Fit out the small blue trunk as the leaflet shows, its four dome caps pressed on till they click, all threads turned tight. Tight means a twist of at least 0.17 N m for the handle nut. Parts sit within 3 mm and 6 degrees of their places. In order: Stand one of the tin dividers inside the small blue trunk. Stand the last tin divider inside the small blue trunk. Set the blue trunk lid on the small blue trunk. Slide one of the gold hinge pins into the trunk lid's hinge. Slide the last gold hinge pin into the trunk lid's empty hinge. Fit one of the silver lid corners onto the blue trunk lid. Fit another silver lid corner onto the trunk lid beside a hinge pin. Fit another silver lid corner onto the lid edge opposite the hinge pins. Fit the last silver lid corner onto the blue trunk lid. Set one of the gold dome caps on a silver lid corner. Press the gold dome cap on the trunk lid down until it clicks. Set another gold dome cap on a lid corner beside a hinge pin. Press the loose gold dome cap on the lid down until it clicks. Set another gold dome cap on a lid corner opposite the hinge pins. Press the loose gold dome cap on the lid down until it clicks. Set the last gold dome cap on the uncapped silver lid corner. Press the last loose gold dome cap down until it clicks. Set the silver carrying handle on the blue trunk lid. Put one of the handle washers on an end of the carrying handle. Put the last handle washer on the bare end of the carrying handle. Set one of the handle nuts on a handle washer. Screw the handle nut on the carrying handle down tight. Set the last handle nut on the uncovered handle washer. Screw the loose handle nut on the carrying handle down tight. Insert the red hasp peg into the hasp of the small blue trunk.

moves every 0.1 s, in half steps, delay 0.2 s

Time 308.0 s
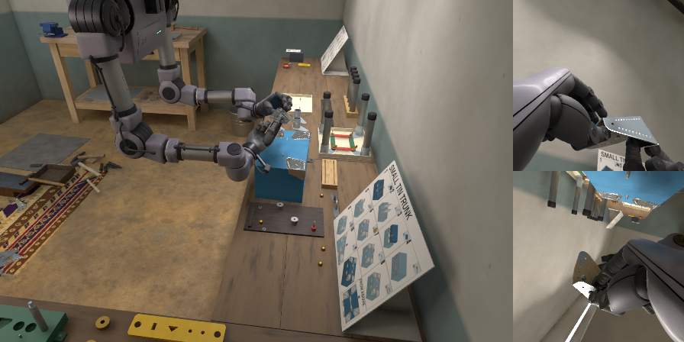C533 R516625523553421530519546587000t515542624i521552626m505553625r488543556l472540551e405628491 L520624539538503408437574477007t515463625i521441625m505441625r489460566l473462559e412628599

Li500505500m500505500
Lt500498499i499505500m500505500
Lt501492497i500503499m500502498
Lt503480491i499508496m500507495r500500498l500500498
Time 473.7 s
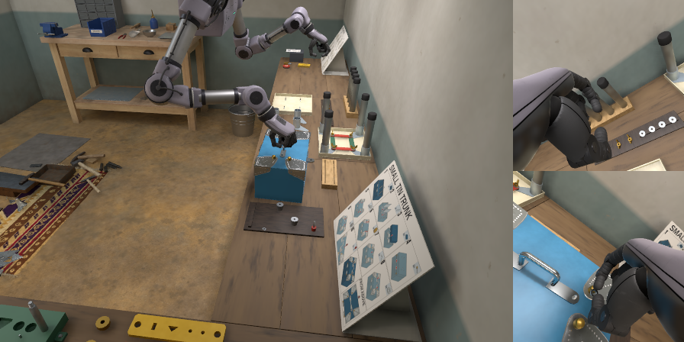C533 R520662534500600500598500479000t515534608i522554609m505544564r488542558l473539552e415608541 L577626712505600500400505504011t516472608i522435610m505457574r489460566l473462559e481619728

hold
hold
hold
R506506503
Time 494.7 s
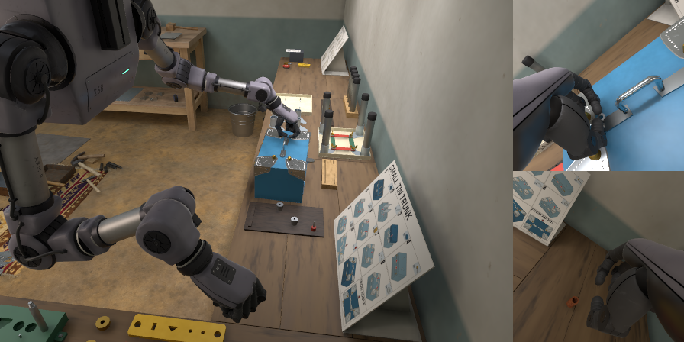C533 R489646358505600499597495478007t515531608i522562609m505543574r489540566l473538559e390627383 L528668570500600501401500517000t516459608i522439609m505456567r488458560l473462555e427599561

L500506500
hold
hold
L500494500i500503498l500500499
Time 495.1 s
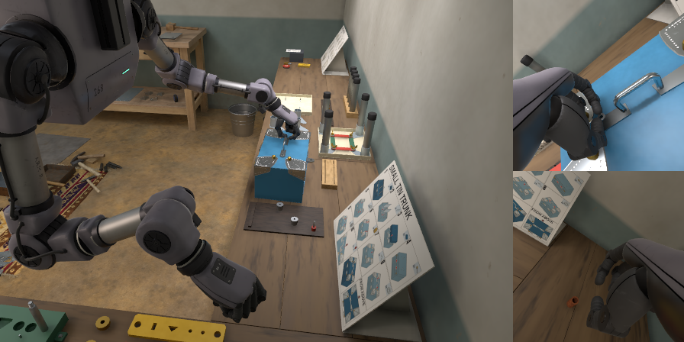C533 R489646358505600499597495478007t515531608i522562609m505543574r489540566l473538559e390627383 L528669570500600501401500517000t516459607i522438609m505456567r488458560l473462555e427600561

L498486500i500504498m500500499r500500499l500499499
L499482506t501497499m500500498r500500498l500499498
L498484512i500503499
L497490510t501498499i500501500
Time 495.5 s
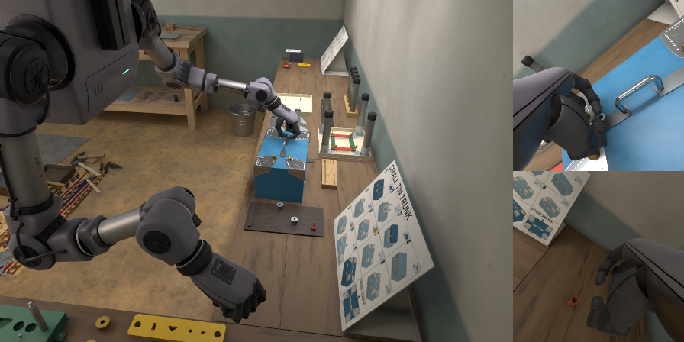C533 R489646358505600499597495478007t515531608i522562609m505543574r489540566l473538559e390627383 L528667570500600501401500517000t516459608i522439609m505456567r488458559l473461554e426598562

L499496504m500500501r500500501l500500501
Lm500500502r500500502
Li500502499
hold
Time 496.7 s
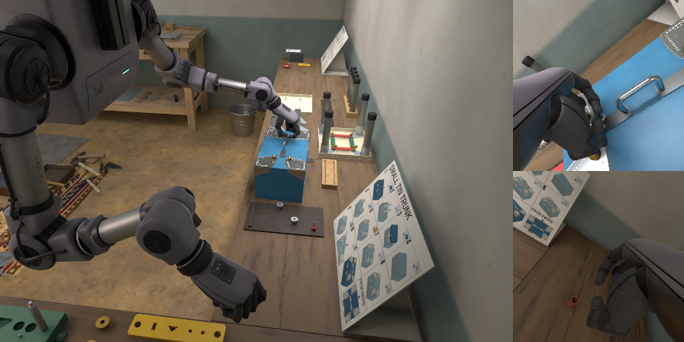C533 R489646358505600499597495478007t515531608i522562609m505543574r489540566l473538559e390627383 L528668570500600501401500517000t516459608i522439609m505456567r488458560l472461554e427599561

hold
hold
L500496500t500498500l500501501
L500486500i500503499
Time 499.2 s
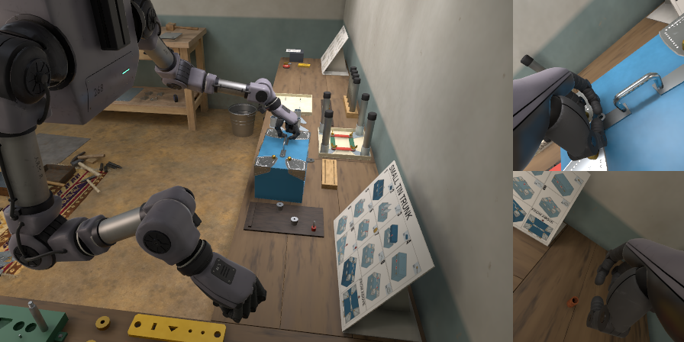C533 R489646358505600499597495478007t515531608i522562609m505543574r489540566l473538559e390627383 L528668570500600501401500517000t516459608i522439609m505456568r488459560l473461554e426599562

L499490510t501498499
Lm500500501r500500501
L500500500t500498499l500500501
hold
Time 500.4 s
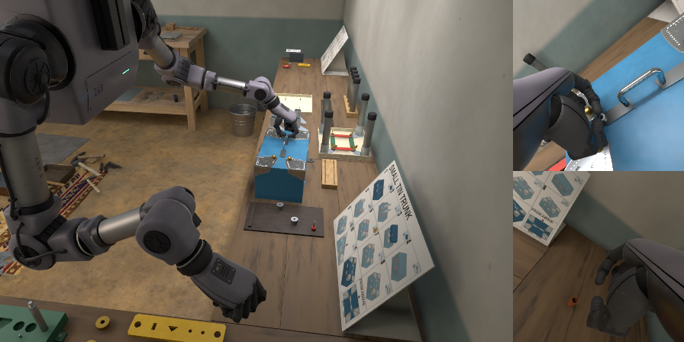C533 R489646358505600499597495478007t515531608i522562609m505543574r489540566l473538559e390627383 L527668572500600500401500517000t516459608i522439609m505456567r488459560l473461555e426598562

hold
hold
L500502500
L500506498
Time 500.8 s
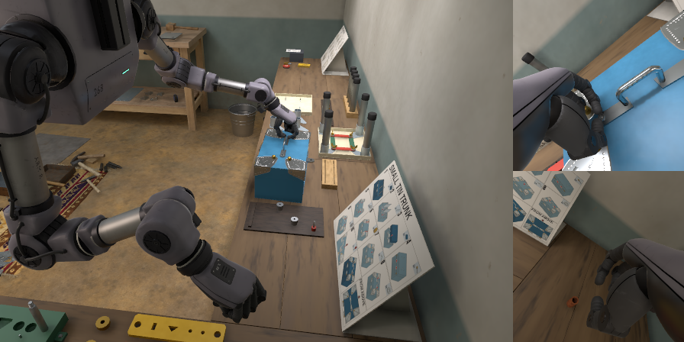C533 R489646358505600499597495478007t515531608i522562609m505543574r489540566l473538559e390627383 L527669572500600501401500517000t515459608i522439609m505456567r488459560l473461555e426599562

hold
hold
hold
Lt501499500i500501500
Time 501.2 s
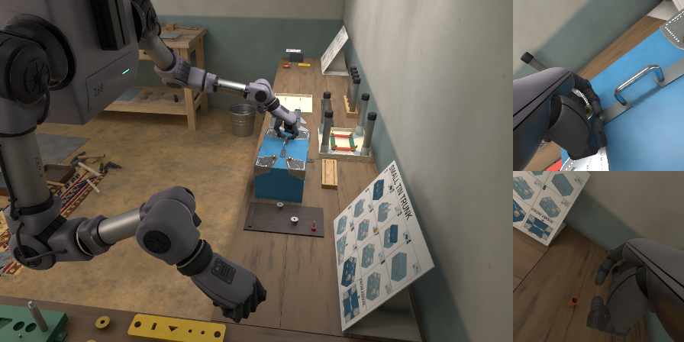C533 R489646358505600499597495478007t515531608i522562609m505543574r489540566l473538559e390627383 L527670572500600501401500517000t515459608i522439609m505456567r488459560l473461555e426599561

Lt499500500i500501500
Lt500501500i500499500
hold
Lt500502500i500498500
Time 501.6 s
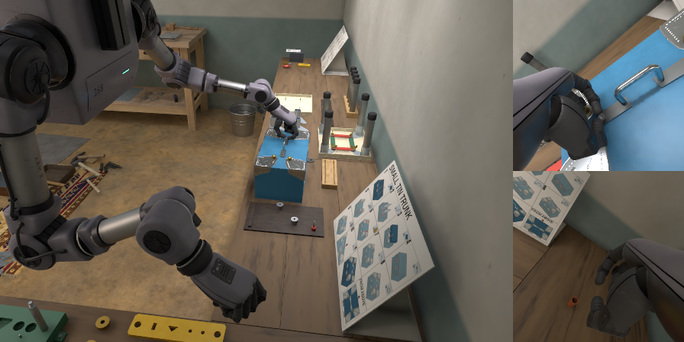C533 R489646358505600499597495478007t515531608i522562609m505543574r489540566l473538559e390627383 L527670572500600501401500517000t515459608i522439610m505456567r488459560l473461555e426599561

Lt500509500i500496500m500501503r500501503l500501502
Li500497500m500501505r500501504l500501504
Lt500507500i500499500m500500505r500501504
Li500501500m500500504r500500503l500500503
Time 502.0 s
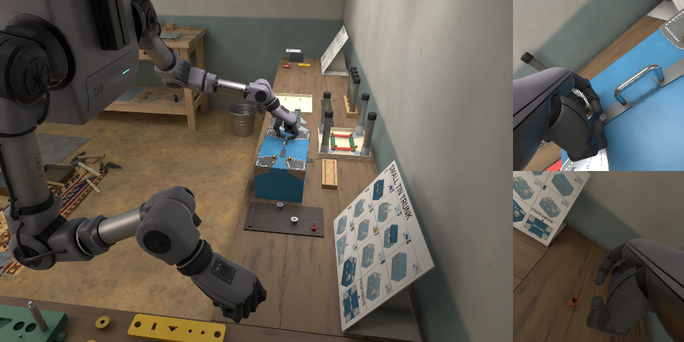C533 R489646358505600499597495478007t515531608i522562609m505543574r489540566l473538559e390627383 L527670572500600501401500517003t515465608i522436609m505457569r489459562l473462556e426599561

Li500502500r500500502
Li500502500
hold
hold
Rt500499501i500502502m500500501
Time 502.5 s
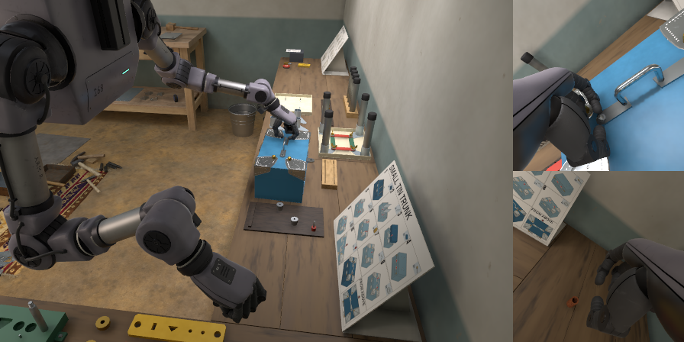C533 R489646358505600499597495478007t515531608i522562609m505543574r489540566l473538559e390627383 L527670572500600501401500517007t515469608i522438609m505457574r489460566l473462559e426599561

Rt500493508i501510511m500501512
Rt499480515i502526516m500510532
Rt500467514i503536512m500538546
Rt500468507i503530503m500559536
Rt501478500i501514499m500544517
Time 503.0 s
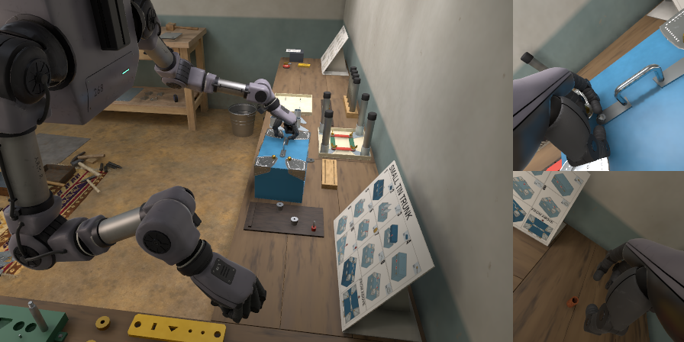C533 R489646358505600499597495478046t515511623i524589626m505555608r489540566l473538559e390627383 L527670572500600501401500517007t515469608i522438609m505457574r489460566l473462559e426599561

Ri501506499m500525502
Rt500495499m500511500
hold
hold
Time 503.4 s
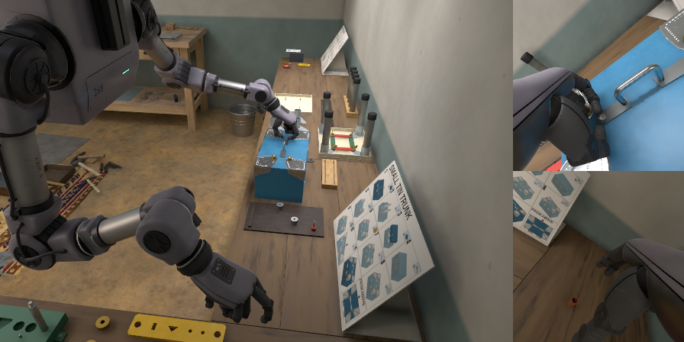C533 R489646358505600499597495478096t515489623i526605625m505603625r489540566l473538559e390627383 L527670572500600501401500517007t515469608i522438609m505457574r489460566l473462559e426599561

hold
Rt500508502i500497501m500497500 L499470496
Rt500511502i499493501m500493500 L500440486
Rt500511501i499490500m500490500 L501426464500498500500
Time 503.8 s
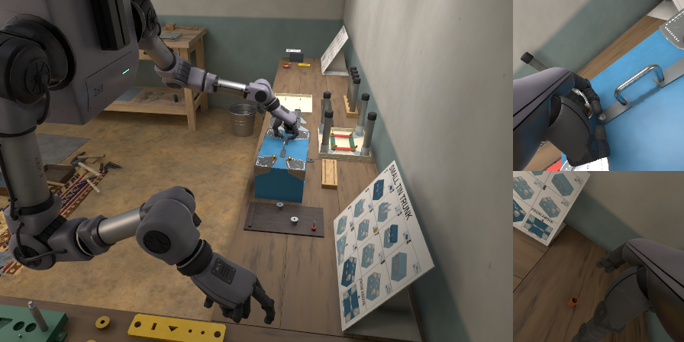C533 R489646357505600499597495478096t515489623i526603625m505606626r489540566l473538559e390627383 L527667571500600500401500517007t515469608i522438609m505457574r489460566l473462559e425598563

Rt500510500i499492499m500489500 L499424437498496498500
Rt500509499m500489500 L497424422498496498500
Rt500510500i500496499m500489500 L497426420500496498500
Rt500510500i499493500m500489500 L498430417500494498500
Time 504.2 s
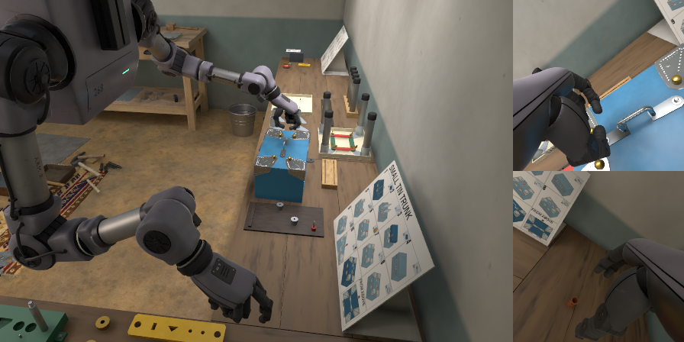C533 R489646358505600499597495478073t515504625i525592625m505592625r489540566l473538559e390627383 L526651559501600500401501514007t515469608i522438609m505457574r489460566l473462559e421589570

Rt500511500i499490500m500489500 L498436413498494498500
Rt500510500i499489500m500489500 L499438407498494498500
Rt500508500i499489500m500495500 L499444405498496498500
Rt500502500i500495500m500495500 L498452403498496498500
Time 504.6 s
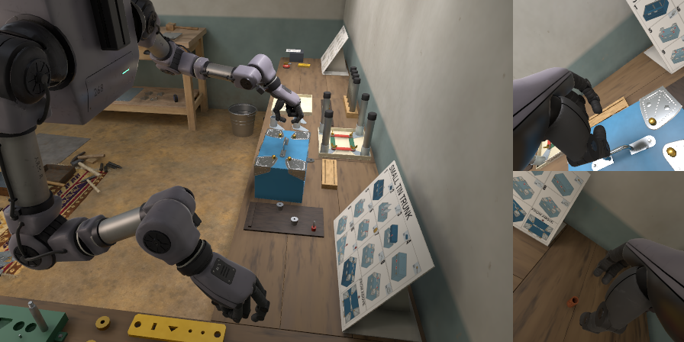C533 R489646358505600499597495478048t515517625i524581625m505578626r489540566l473538559e390627383 L526636540503600500401503510007t515469608i522438609m505457574r489460566l473462559e422593567

Rt500502500i500495500m500496500 L496458404500494498500
Ri500498500m500497500 L498470417
Rt500511498i500494499m500495498r500501499l500500499 L499482439500498500500
Rt500501500i500498500m500499500r500500501l500500501 L500490470
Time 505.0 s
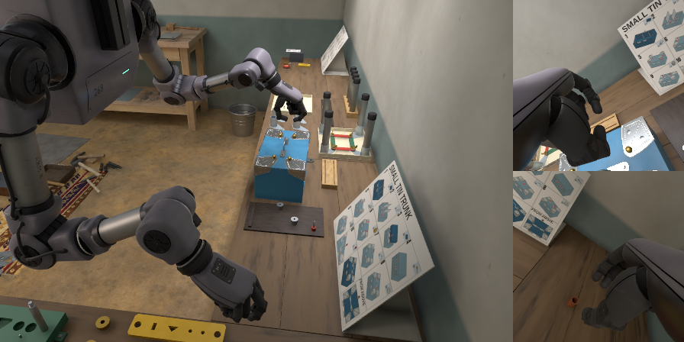C533 R489646357505600499597495478038t515520625i523574625m505573626r489540566l473538559e390627383 L526627521505600500400505506007t515469608i522438609m505457574r489460566l473462559e427614543

Rr500500501 L499498492
Rl500500501
hold
hold
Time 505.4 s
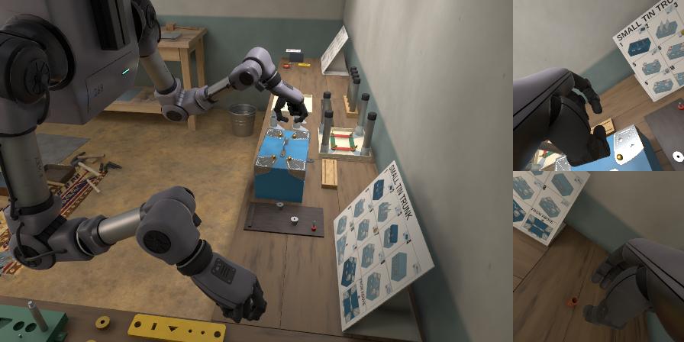C533 R489646358505600499597495478035t515522625i523572625m505572625r489540566l473538560e390627383 L525626517505600500400505506007t515469608i522438609m505457574r489460566l473462559e430618535

B500503500
B500509500
B500515500
B500520500
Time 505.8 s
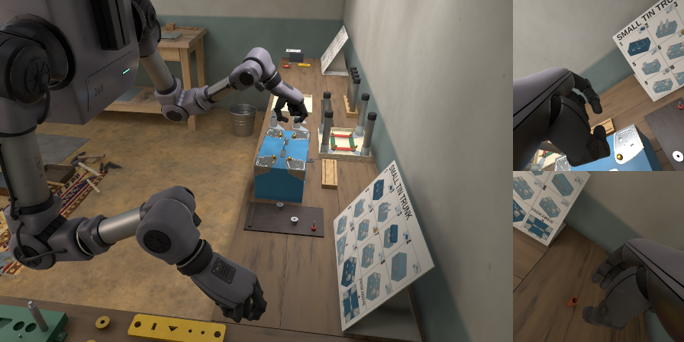C533 R489646359505600499597495478036t515521625i523572625m505572625r489540566l473538560e390627384 L526626518505600500400505506007t515469608i522438609m505457574r489460566l473462559e430618537

B500526500
B500532500
B500537500
B500542500
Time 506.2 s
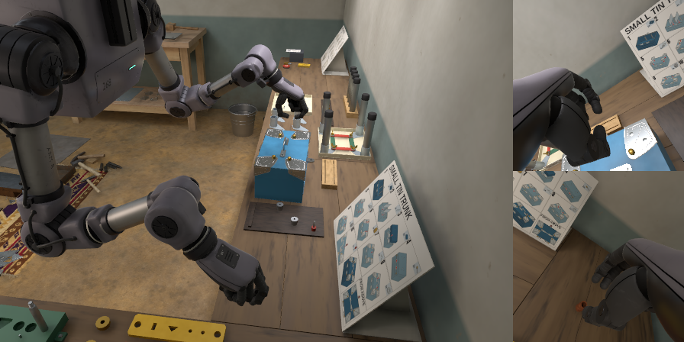C533 R490646370505600499597495478036t515521625i523572625m505572625r489540566l473538560e392627395 L527626529505600500400505506007t515469608i522438609m505457574r489460566l473462559e431618547

B500547500
B500552500
B500555500
B500559500
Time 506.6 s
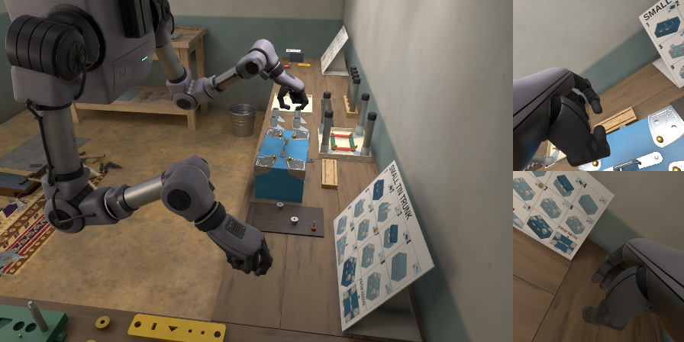C533 R493646390505600499597495478036t515521625i523572625m505572625r489540566l473538560e394627415 L530626549505600500400505506007t515469608i522438609m505457574r489460566l473462559e434618567

B500562500
B500565500
B500567500
B500569500
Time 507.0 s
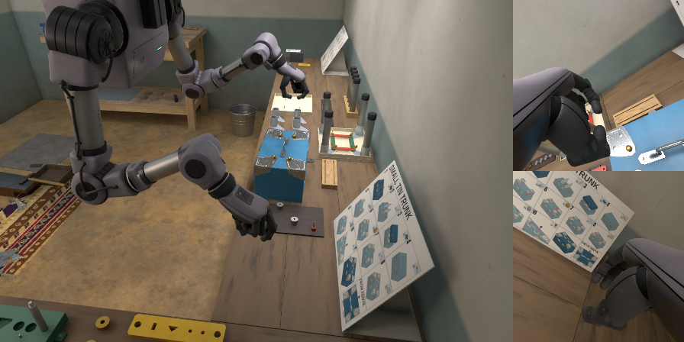C533 R497646417505600499597495478036t515521625i523572625m505572625r489540566l473538560e398627442 L534626576505600500400505506007t515469608i522438609m505457574r489460566l473462559e438618594

B500571500
B500573500
B500573500
B500573500
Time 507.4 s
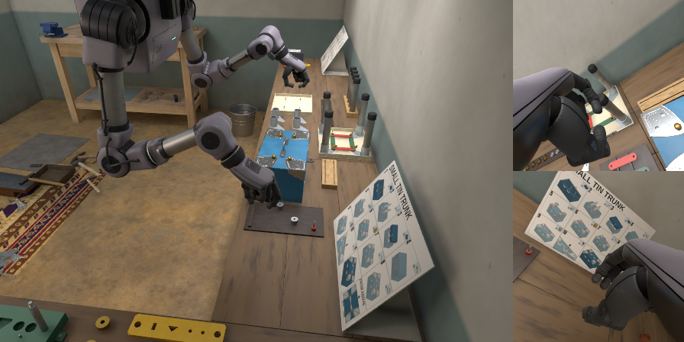C533 R501646448505600499597495478036t515521625i523572625m505572625r489540566l473538560e403627473 L538626607505600500400505506007t515469608i522438609m505457574r489460566l473462559e442618625

B500573500
B500574500
B500572500
B500570500
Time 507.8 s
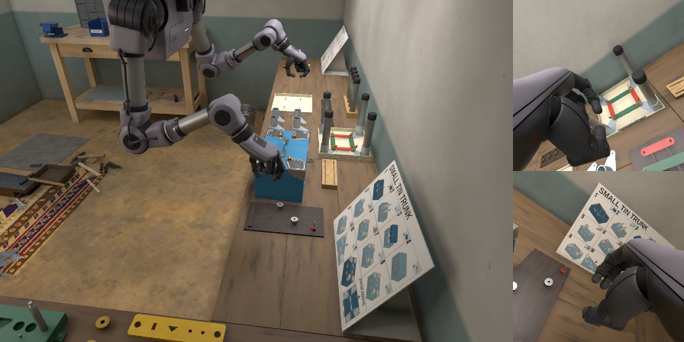C533 R506646479505600499597495478036t515521625i523572625m505572625r489540566l473538560e407627504 L542626638505600500400505506007t515469608i522438609m505457574r489460566l473462559e447618657

B500568500
B500564500
B500561500
B500557501
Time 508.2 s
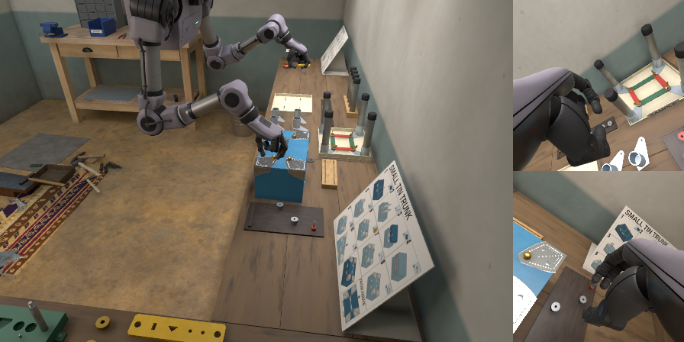C533 R510646509505600499597495478036t515521625i523572625m505572625r489540566l473538560e411627534 L547626668505600500400505506007t515469608i522438609m505457574r489460566l473462559e451618686

B500553501
B500550500
B500546499
B500540500
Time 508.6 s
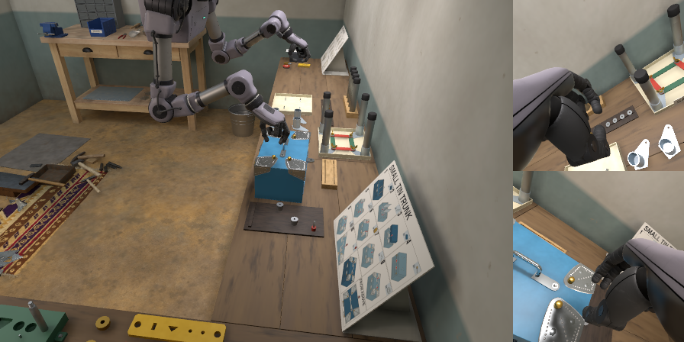C533 R513646532505600499597495478036t515521625i523572625m505572625r489540566l473538560e414627557 L550626692505600500400505506007t515469608i522438609m505457574r489460566l473462559e454618710

B500534500
B500530500
B500524500
B500518500
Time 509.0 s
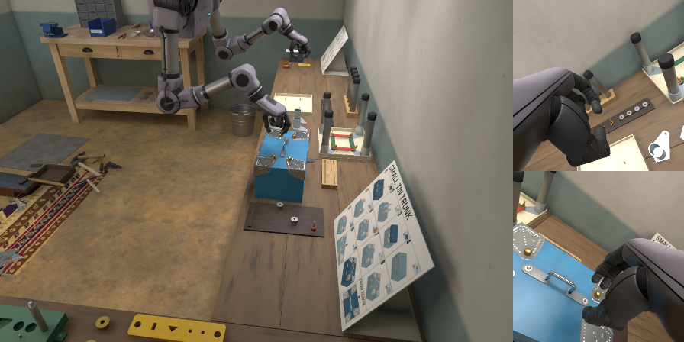C533 R515646548505600499597495478036t515521625i523572625m505572625r489540566l473538560e417627573 L552626707505600500400505506007t515469608i522438609m505457574r489460566l473462559e456618725

B500513500
B500507500
hold
hold
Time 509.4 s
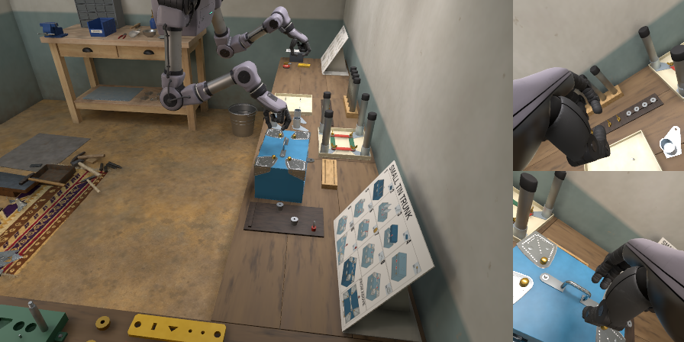C533 R516646554505600499597495478036t515521625i523572625m505572625r489540566l473538560e417627579 L553626713505600500400505506007t515469608i522438609m505457574r489460566l473462559e457618731

hold
hold
hold
R505506477500504500500
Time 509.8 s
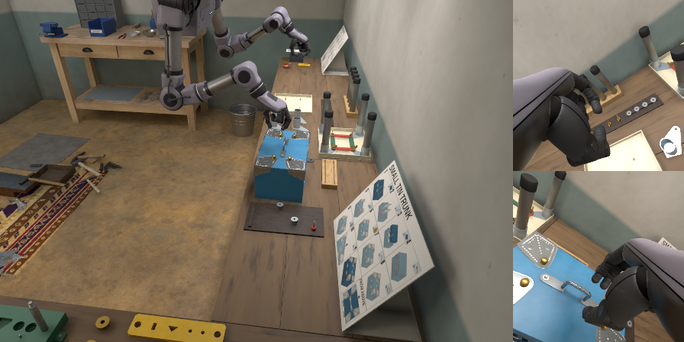C533 R516646553505600499597495478036t515521625i523572625m505572625r489540566l473538560e417627579 L553626713505600500400505506007t515469608i522438609m505457574r489460566l473462559e457618731

R509514452500508500500
R515516423500512502500
R519516408500516502500
R522516402500518502500
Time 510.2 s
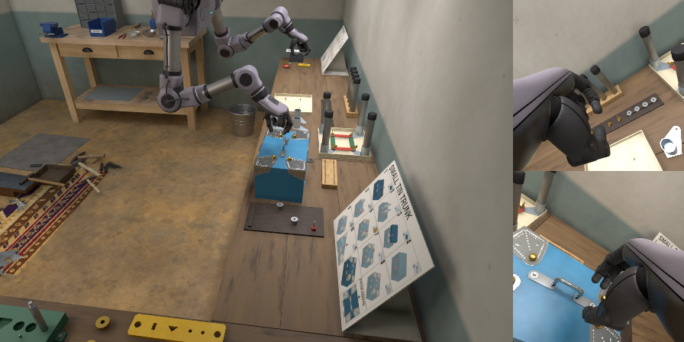C533 R518648544504600499596496472036t515521625i523572625m505572625r489540566l473538560e417626565 L553626713505600500400505506007t515469608i522438609m505457574r489460566l473462559e457618731

R520518400500518502500
R520520400500518500500
R520524402500516500500
R519534404500516502500
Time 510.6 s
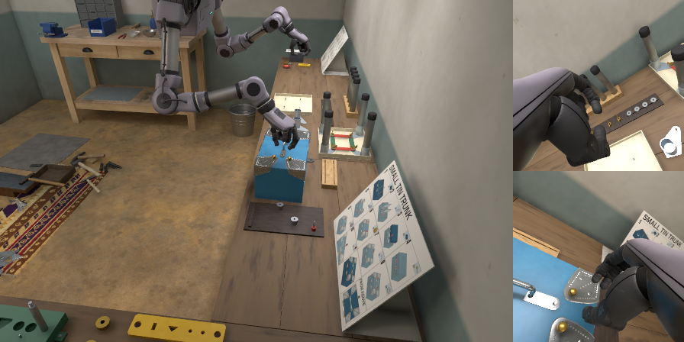C533 R523652523502600500592498460036t515521625i523572625m505572625r489540566l473538560e419619545 L553626713505600500400505506007t515469608i522438609m505457574r489460566l473462559e457618731

R519542408500516502500
R518552415500516500500
R517560419498514500500
R516568427498514500500
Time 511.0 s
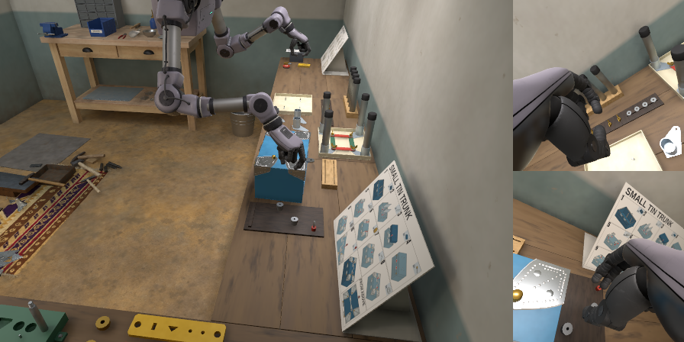C533 R527661502501600501586500449036t515521625i523572625m505572625r489540566l473538560e426615537 L553626713505600500400505506007t515469608i522438609m505457574r489460566l473462559e457618731

R516574431500512500500
R514578439498510500500
R511582446498510502500
R508576471498506500500
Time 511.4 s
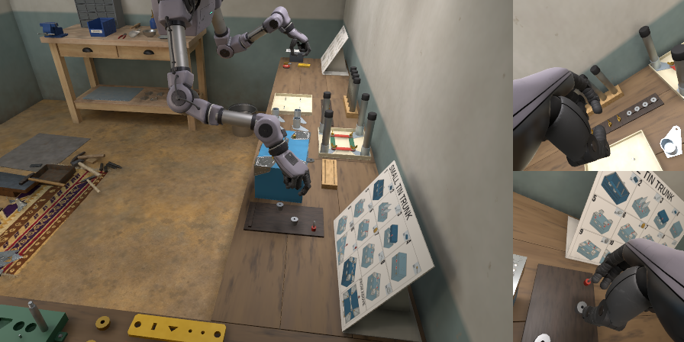C533 R530677486500600501581500441036t515521625i523572625m505572625r489540566l473538560e439615538 L553626713505600500400505506007t515469608i522438609m505457574r489460566l473462559e457618731

R505566489
R502542500498500500500
hold
R502502502
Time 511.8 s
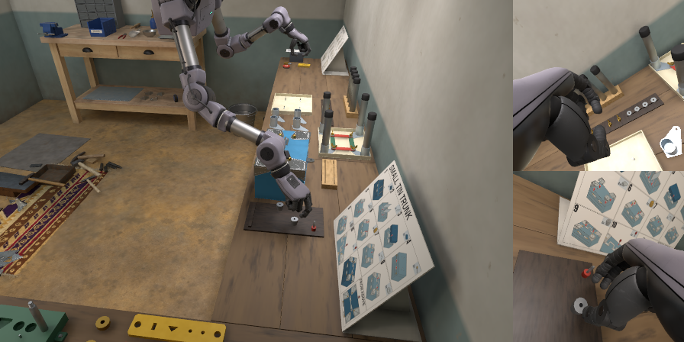C533 R531690482500600501579501439036t515521625i523572625m505572625r489540566l473538560e449614541 L553626713505600500400505506007t515469608i522438609m505457574r489460566l473462559e457618731

hold
R499504504
R497512505
R493522505
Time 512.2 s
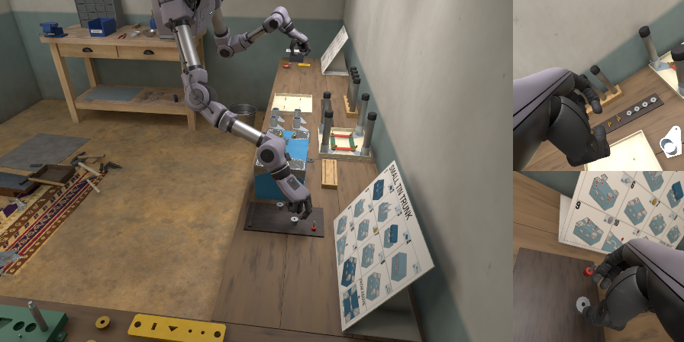C533 R531690482500600500579500439036t515521625i523572625m505572625r489540566l473538560e450614541 L553626713505600500400505506007t515469608i522438609m505457574r489460566l473462559e457618731

R495526505
R496526503
R500524500
R502522500
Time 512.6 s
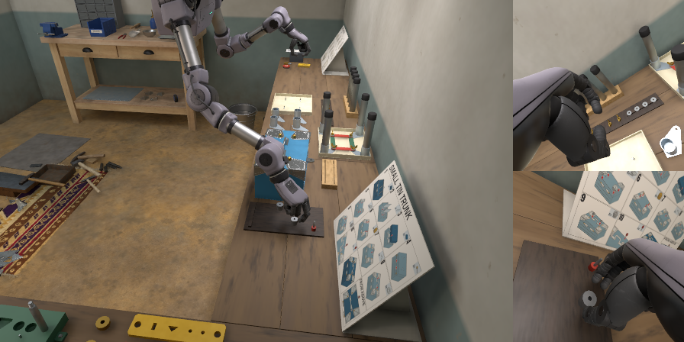C533 R530696483500600500579500439036t515521625i523572625m505572625r489540566l473538560e452615543 L553626713505600500400505506007t515469608i522438609m505457574r489460566l473462559e457618731

R500518500
R500512502
R500506500
hold
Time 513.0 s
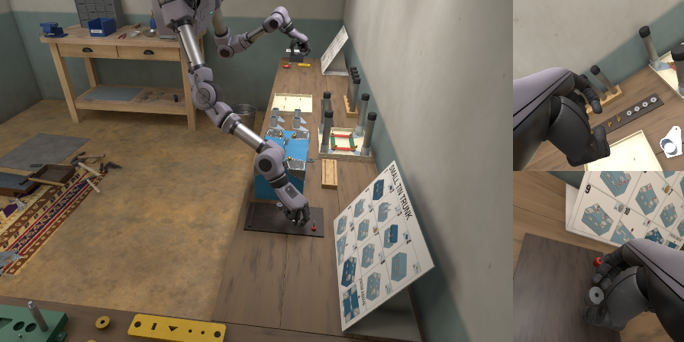C533 R530699483500600500579500439036t515521625i523572625m505572625r489540566l473538560e455614544 L553626713505600500400505506007t515469608i522438609m505457574r489460566l473462559e457618731

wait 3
Rt500503500i500498500m500498500
Rt500506500i500495500m500495500
Rm500495500
Rt500505500i500495500m500494500
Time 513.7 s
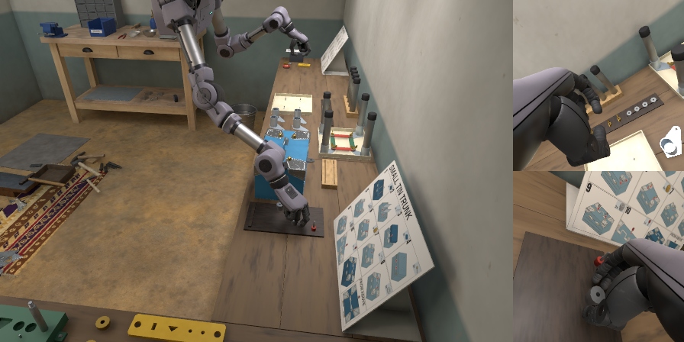C533 R530700483500600500579500439031t515524625i523570625m505570626r489540566l473538560e456614544 L553626713505600500400505506007t515469608i522438609m505457574r489460566l473462559e457618731

Rt500505500i500495500m500494500
Rt500505500i500495500m500494500
Rt500502500i500495500m500494500
Rt500500499i499495500m500500499
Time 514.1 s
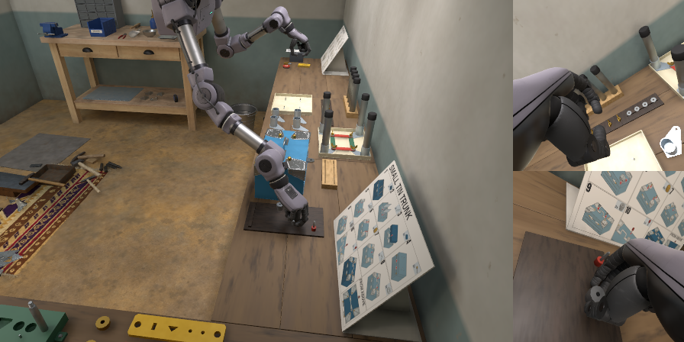C533 R530700483500600500579500439020t515529625i522564625m505563626r489540566l473538560e456614544 L553626713505600500400505506007t515469608i522438609m505457574r489460566l473462559e457618731

Rt500506498i500498499m500497498l500500499
Rt501515496i500497498m500495497r500500497l500500497
Rt501516496i500496498m500493498
Rt501514497r500500497l500500497
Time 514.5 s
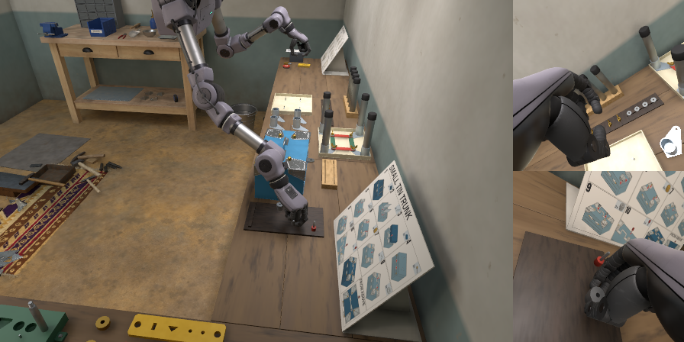C533 R530700483500600500579500439018t515530624i522562625m505562625r489540566l473538559e456614544 L553626713505600500400505506007t515469608i522438609m505457574r489460566l473462559e457618731

Rt501512497i500494499r500500497l500500498
Rm500492497r500500497l500500498
Rr500500497l500500498
R498498500
